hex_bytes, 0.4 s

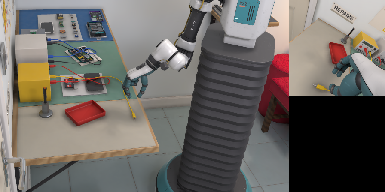R 34 912 1370, -4 99 -12, -99 -5 -11, 24, tips 15 27 124, 23 66 125, 6 66 125, -10 40 66, -21 39 59. Base. Camera 1020, 5 56 83, 100 -8 0

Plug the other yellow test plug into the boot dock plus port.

80884A82D80B803801BF58008008008008008008008008008008008008008008007F580880F
